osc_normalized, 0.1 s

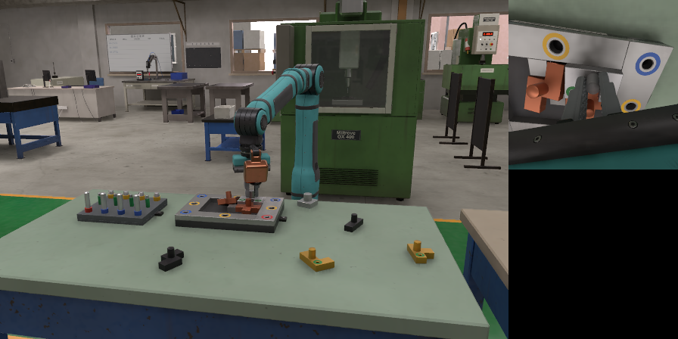R 579 -29 915, 0 0 -100, -51 86 0, 17. Camera 1772 459 1331, -90 -36 -26, -37 93 -1

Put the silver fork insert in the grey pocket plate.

[0.001, 0.000, -0.013, 0.000, 0.000, 0.000, 0.79]
